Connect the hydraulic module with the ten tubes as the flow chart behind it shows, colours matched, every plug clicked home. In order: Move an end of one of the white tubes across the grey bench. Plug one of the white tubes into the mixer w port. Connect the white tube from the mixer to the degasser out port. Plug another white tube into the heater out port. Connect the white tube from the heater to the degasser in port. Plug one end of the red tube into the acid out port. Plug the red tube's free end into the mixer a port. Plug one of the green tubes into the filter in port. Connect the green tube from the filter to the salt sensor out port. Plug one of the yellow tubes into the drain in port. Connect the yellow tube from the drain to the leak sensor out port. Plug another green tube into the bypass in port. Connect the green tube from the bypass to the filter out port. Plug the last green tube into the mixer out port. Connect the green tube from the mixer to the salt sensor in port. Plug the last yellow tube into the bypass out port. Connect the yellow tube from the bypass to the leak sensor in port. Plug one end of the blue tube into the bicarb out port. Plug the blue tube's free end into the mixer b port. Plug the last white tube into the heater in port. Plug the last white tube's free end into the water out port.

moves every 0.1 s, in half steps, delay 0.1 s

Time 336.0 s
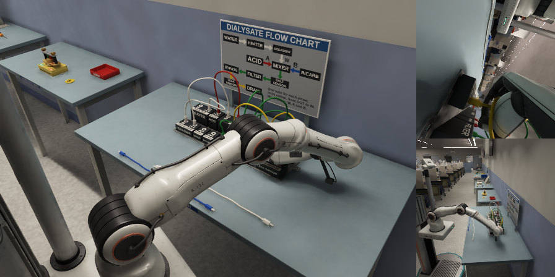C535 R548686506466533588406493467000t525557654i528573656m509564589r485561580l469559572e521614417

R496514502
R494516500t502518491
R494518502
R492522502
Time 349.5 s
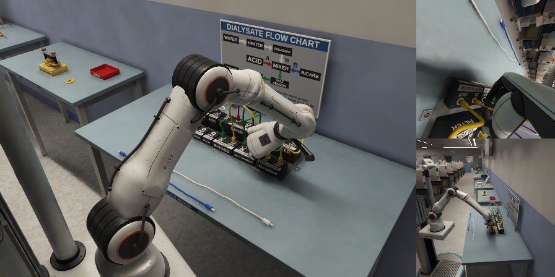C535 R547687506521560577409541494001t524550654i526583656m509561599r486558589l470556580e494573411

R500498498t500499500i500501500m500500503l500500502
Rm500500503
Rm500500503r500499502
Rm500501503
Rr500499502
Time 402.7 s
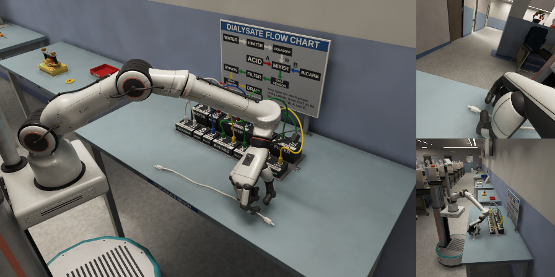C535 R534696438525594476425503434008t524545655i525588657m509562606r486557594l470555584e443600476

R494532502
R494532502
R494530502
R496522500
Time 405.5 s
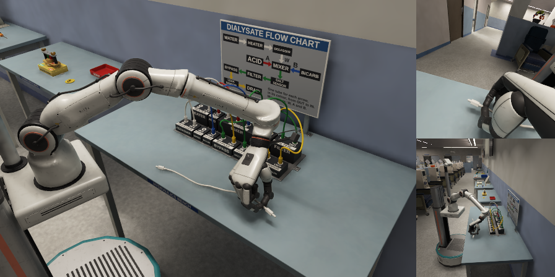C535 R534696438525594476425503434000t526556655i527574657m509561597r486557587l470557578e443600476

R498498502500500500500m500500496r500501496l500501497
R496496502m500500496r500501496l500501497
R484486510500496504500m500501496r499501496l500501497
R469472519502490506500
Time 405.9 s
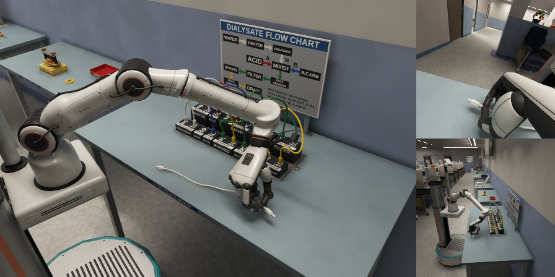C535 R533696439525594476425503434000t526556655i527574657m510561593r486558582l470559574e443600476

R451456533504484510500m500502498r499502498
R437444544504480514500m500502498l500500499
R425434554504476518500r500502499
R418430560503472520500r500502499
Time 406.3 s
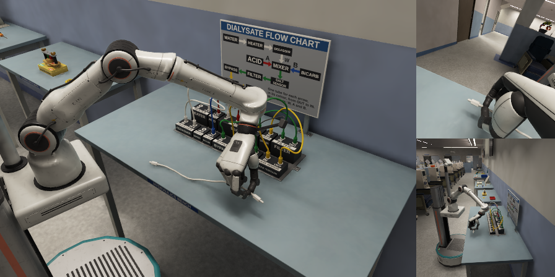C535 R522686447520596481434499425000t526556655i527574657m510564589r486560580l469559572e435587479

R414426564503468522500
R414428568505468524500
R416430572503468524500
R418432574503466524500
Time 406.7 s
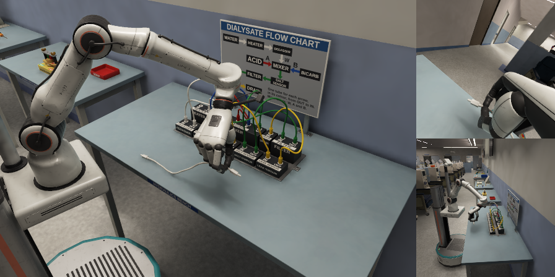C535 R504671461509599488455493411000t526556655i527574657m510564589r486561579l469559572e418570483

R420434578503464524500
R422438582501464526500
R424442588501460528500
R428444592499458528500
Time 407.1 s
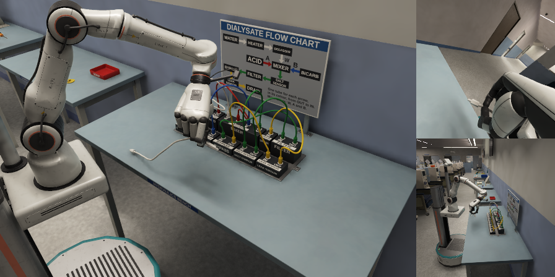C535 R486658479495599489483489402000t526556655i527574657m510564589r486561579l469559572e401560486

R431448598497454530500
R433456602497452532500
R439460608495450532500
R445464613491448530500
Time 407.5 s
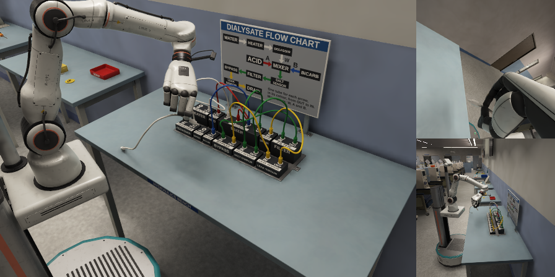C535 R471647500479596482521487403000t526556655i527574657m510564589r486561579l469559572e390556489

R451470613489448528500
R453474615487446528500
R457478617485446528500
R463482617483446526500
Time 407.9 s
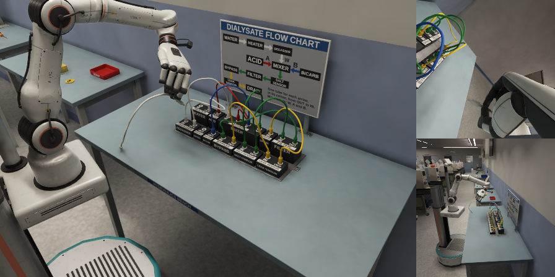C535 R460640523472588462560486421000t526556655i527574657m510564589r486561579l469559572e387557497

R469488615481446522500t501519489
R473494619481446520500
R479502621479446519500
R485510624479446519500
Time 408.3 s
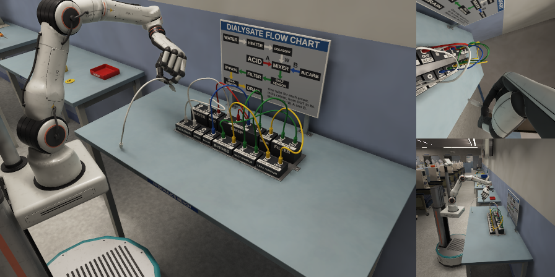C535 R454637548479576439588488454000t526556655i527574657m510564589r486561579l469559572e386562511

R495520624478446517500
R509532624478446515500
R529548613476450515500
R548560595476452515500
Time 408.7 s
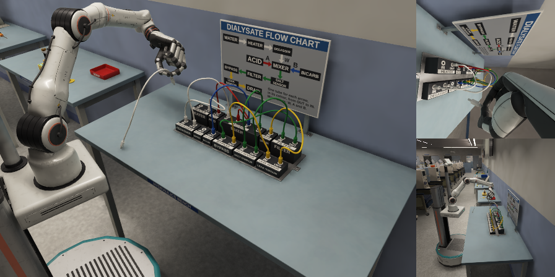C535 R456642574498561421600495494000t526556655i527574657m510564589r486561579l469559572e386574528

R568572574478458513500
R581578554480462511500
R583580532484468510500
R576576516488474510500
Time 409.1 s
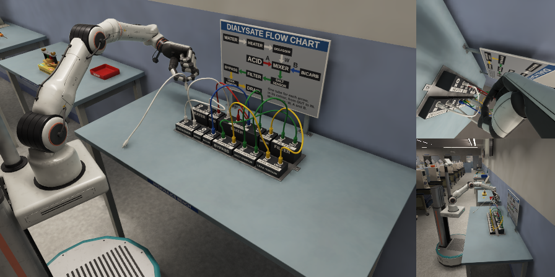C535 R471656589516545412597508522000t526556655i527574657m510564589r486561579l469559572e391591542

R558564508494482506500
R540550503498488504500
R520530501
R508518498502496500500
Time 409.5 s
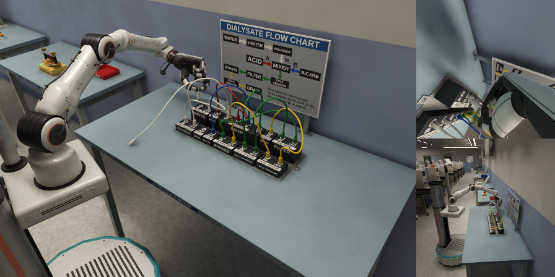C535 R483669591524541412594514532000t526556655i527574657m510564589r486561579l469559572e396600546

hold
hold
hold
hold
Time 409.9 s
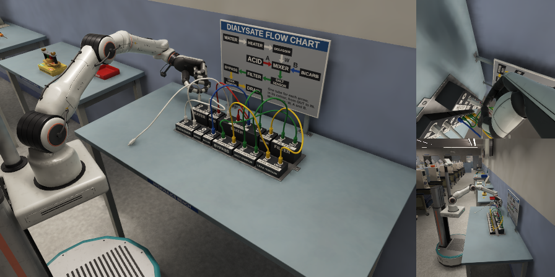C535 R483670591525541412593514533000t526556655i527574657m510564589r486561579l469559572e397601546

hold
R502498494
hold
hold
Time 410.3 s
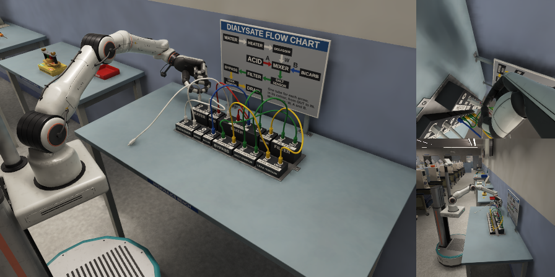C535 R484670590525541412593514533000t526556655i527574657m510564589r486561579l469559572e397600545

hold
R500504494500500494500
R502512492500498488500
R502516494
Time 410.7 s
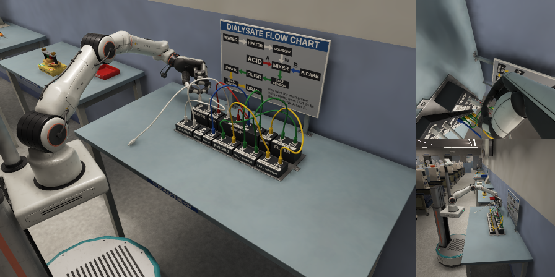C535 R484671590526541412594511533000t526556655i527574657m510564589r486561579l469559572e397600545

R500516496500500496500
R500514496
R500512498
R500506498
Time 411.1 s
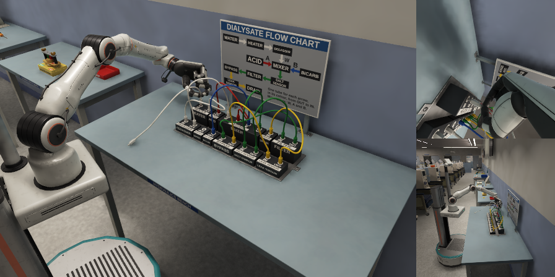C535 R484675590528540412594508533000t526556655i527574657m510564589r486561579l469559572e397602546

hold
hold
R498492496
R498484494
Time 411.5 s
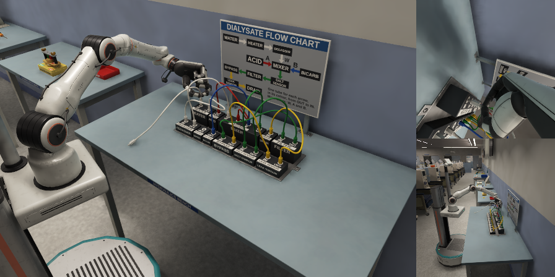C535 R484675590528540413594508533000t526556655i527574657m510564589r486561579l469559572e397602546

R500484496
R500490496
hold
hold
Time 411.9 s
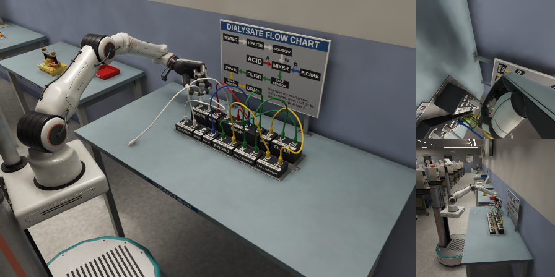C535 R484673590528540412594508533000t526556655i527574657m510564589r486561579l469559572e396601546

hold
hold
R498496500500500502500
R498498500
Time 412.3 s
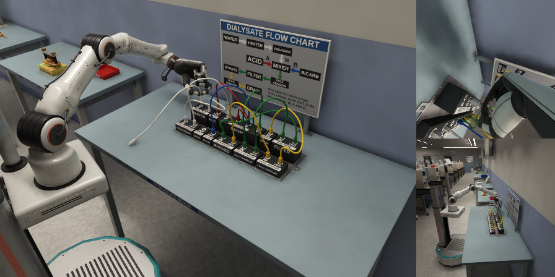C535 R484673590528540412594508533000t526556655i527574657m510564589r486561579l469559572e396601546

R498502498
R498508496
R498512498
R500512498
